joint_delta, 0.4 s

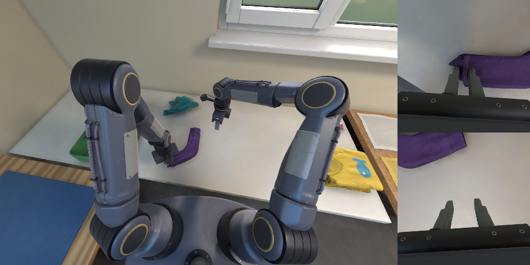R joints 0 51 27 84 -45 65 -27, 524 -72 121, 0 0 -100, 95 -31 0, 37. L joints -27 44 -28 126 -3 15 39, 353 168 16, 0 -1 -100, 50 -87 1, 15. Torso joints 525. Base. Head 3 55. Camera 45 4 727, 57 3 -82, 5 -100 0

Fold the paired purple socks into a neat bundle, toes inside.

R500500500500500500500500 L491513502487505510509490 B500500500
